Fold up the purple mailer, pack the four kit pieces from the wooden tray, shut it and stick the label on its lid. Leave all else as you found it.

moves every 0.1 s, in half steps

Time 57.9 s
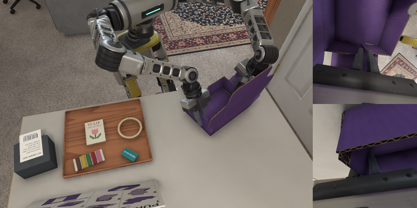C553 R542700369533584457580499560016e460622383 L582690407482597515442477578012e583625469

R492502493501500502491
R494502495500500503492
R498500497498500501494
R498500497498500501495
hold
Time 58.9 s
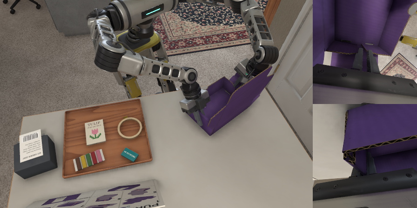C553 R541700368532584456580500560009e460622383 L582690407482597516442477578011e583625469

hold
R500508497502502499508
R500514497
R499522496500500500500
R498526497
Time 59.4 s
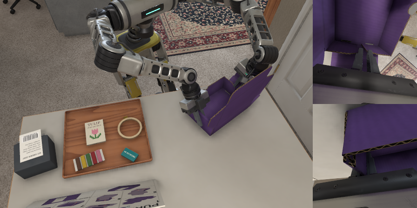C553 R541701368533583456580500560010e460622383 L582690408482597515442477578011e583625469

R498528497
R499530498
R498532497
R496532498501500504517 L502502499500502500500
R495534496499500506500 L507474502499512496500
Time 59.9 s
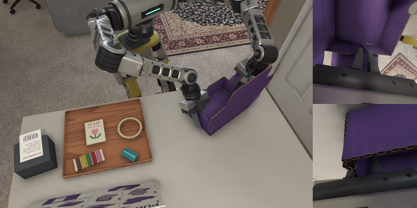C553 R541702368532584456580501560027e460623383 L582689408483597515443478579012e583625470

R496534495496500505500 L515442506497524492500
R495534494494500505500 L523436507491540484500
R495536494492500506500 L529452508487556477540
L534462509487564472540e510452540
R498532494 L537466512487566472540e515456546
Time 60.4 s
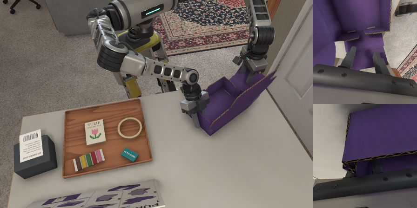C553 R541702368529585455580505560027e462623383 L589675411508599507482495598054e585614477

R502520496498502494500 L541472514487566472520e521466557
R503508498502502489500 L544480515487566472500e526476563
R503506498 L545486516485566474500
R502508496496500495500 L545488519485564474500
L543494520487564472500
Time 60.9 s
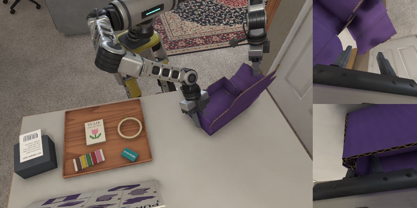C553 R541702368532585458580500560027e460623382 L600670416530594481542505591065e592609495

L542498519487564472500
L542498519486564475500
L543500520487560477500
L552512528492540483500e514526572
L558528534497518492500e510524556
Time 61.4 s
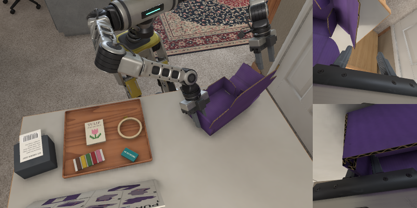C553 R541702368533584457580500560027e460623382 L613671423533584457580500560065e598614516

L544548522
L524564505500500500500
L509546496
L503518498
hold
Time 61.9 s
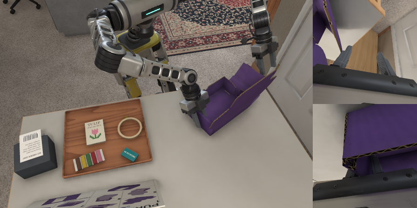C553 R541702368533584457580500560027e460623382 L617681424532584456580500559065e600619519

hold
R500500497
R502492496497500500474
R503490498
R502494499
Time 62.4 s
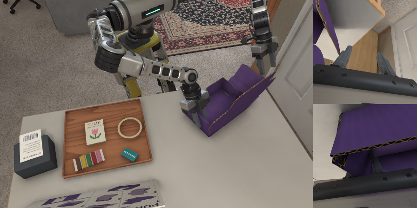C553 R541700368532584457580500560027e460622383 L617681424532584456580500559065e600619519

hold
hold
hold
hold
hold
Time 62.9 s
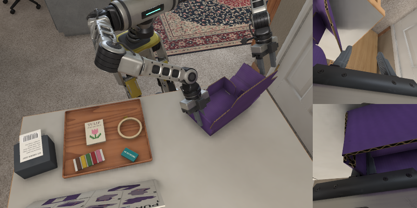C553 R541700368532584456580501560009e460622383 L617681424532584456580500560065e600619519

hold
hold
hold
hold
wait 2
R499508498502500499508
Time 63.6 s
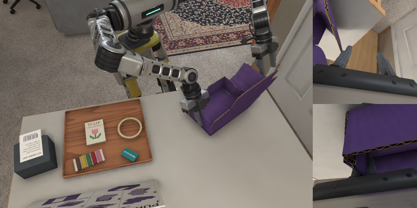C553 R542700368532584456580501560009e460622383 L617681424532584456580500560065e600619519

R499514498
R497518500
R497524500
R497528500
R497532500501500502508
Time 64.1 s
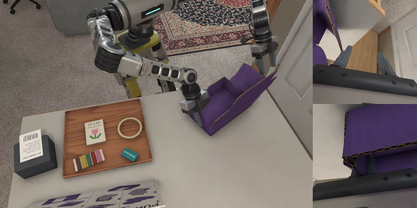C553 R542701368534583456580500560010e460623382 L617681424532584456580500560065e600619519

R496536498
R496538498501500504500
R496540498
R496542498
R496540498498502504500
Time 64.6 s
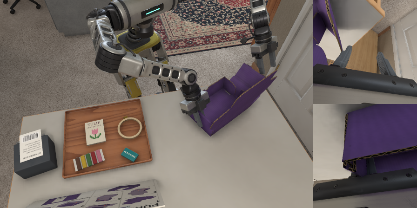C553 R542702368533584456580500560010e460623382 L617681425533584456580500560065e600619519

R495540496498502504517
R495540496496502505500
hold
R494536495494500505500
R495532494492500506500
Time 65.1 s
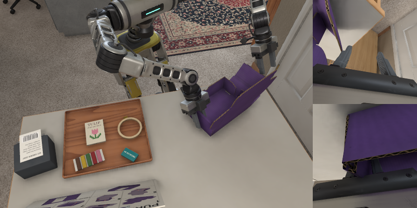C553 R541702368531585457580502560027e461623383 L617681424532584456580500560065e600619519

R496520495496502501500
R502508499501502492500e493500498
R503506498500502490500
hold
hold
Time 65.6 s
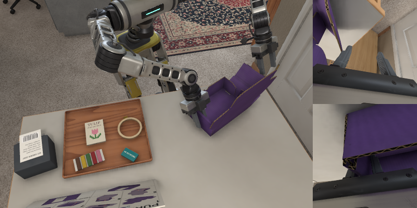C553 R542702368533585458580499560027e460622383 L617681424532584456580500560065e600619519

hold
L483464501501498502500
L464432499499492506500
L454440490499470521500
L454476482501446537465
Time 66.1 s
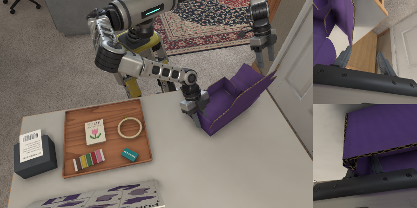C553 R542701368533584457580499560027e460622383 L611671424531586459574506567065e599615518

L455498474500434543500e488476441
L454504470500432540500e484478437
L454506470503430538500e483484435
L454506470505428536500e482490433
L455506471507428532500e480492435
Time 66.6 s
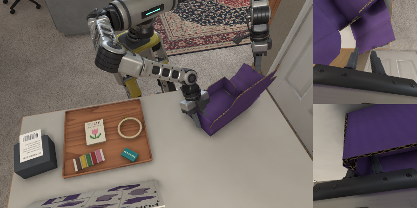C553 R542701368533584457580499560027e460622383 L599671416518595476514522597030e595610501

L455506471509428531500e476494435
L455512471511426527500
L458518471513426523500
R498506497 L463526475515428519500
R499502496 L471538479515434516500
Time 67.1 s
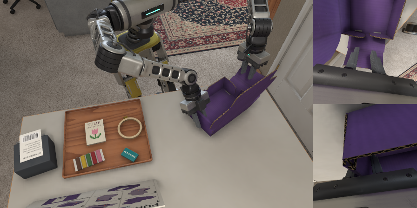C553 R542701368533584457580499560027e460622383 L587674409505600495446507584030e588611484

R500496497 L478554481510458510500
R502492496 L484564482504482505500
L492544489
L499516496
R500500500500500500497
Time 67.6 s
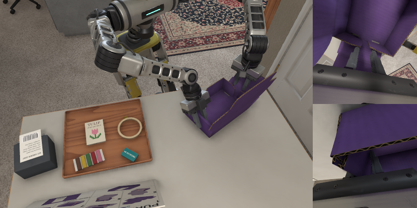C553 R542700367533584457580500560027e460622383 L584686406500600500430500571030e586617477

R500500500500500500496
hold
R500500500498500501503
hold
R500500500500500500500
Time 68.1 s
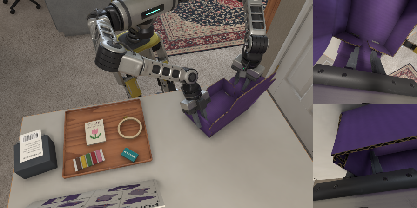C553 R542700367533584456580500560027e460622383 L584686406500600500430500572030e586617477

hold
hold
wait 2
L498498501
hold
hold
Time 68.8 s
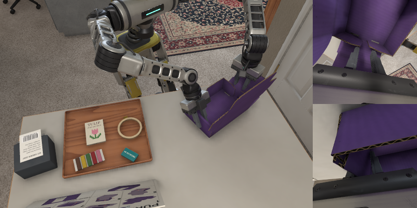C553 R542700367533584457580500560027e460622383 L584685406500600500430500572030e586617477

hold
L496510495505500504500
L493518490508500507500
L493518490
L498514497
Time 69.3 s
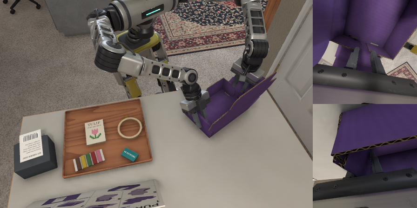C553 R542700367533584457580500560026e460622383 L583688404497600503430496571030e584619474

L500508500
L500506500
L500508500
L500510500499500498496
L500512500
L502512499499500498493
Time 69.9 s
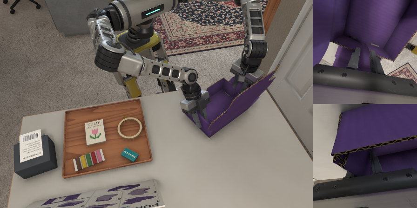C553 R542700367533584457580500560027e460622383 L583689404498600502430497571025e585620474

L502512499498500497500
L502512499498500497496
hold
hold
hold
L500518500
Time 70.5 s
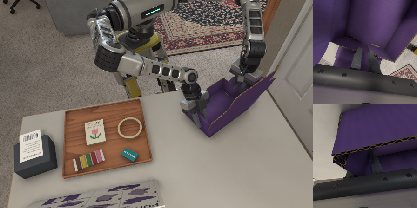C553 R542700367533584457580500560027e460622383 L583689404500600500430500571016e585619474

L500524500499500498500
L503526500
L503526500501500502496
L503528500
L503526500
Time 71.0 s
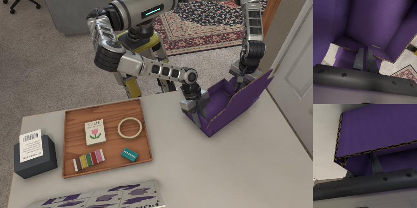C553 R542700368533584456580500560027e460622383 L582690404500600499430500571009e585620474

L504526499
L504528499
hold
L504526499502502499503
L504526499502502499503
L504528499502500499503
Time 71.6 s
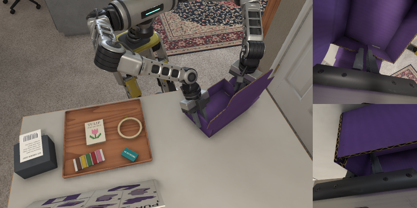C553 R542700368533584456580500560027e460622383 L582690404500600499430501572009e585620474

L504528499503500500503
L504528499501500502503
L506528501500500500503
L506528501502500499503
L506528501503500500503
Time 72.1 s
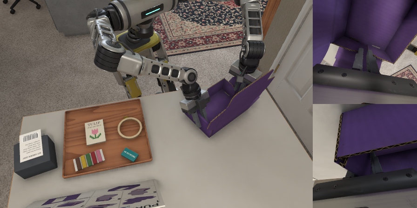C553 R541700368533584456580500560027e460622383 L582690404500600499430501571011e585620474

L506528501503500500503
L506528501502500499503
L506528501502500499503
L504528499501500502497
hold
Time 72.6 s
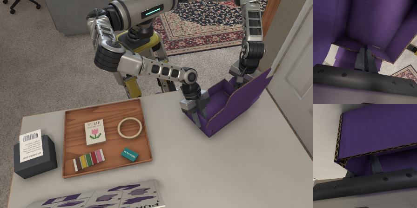C553 R542700368533584456580500560027e460622383 L582691404500600499430500571004e585620474

R500502497
R498502494 L504526499
R497502490500502500490
R494502489500502500489
R496504491 L504526499502502499505
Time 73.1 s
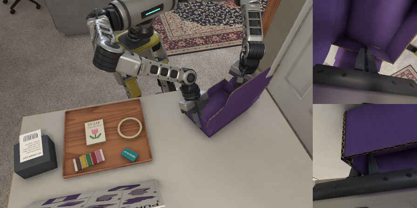C553 R540700366533584456580499559016e459622382 L582691404500600499430500571005e585620474

L506526501502502499505
hold
R502502496501500502485
hold
R500502497
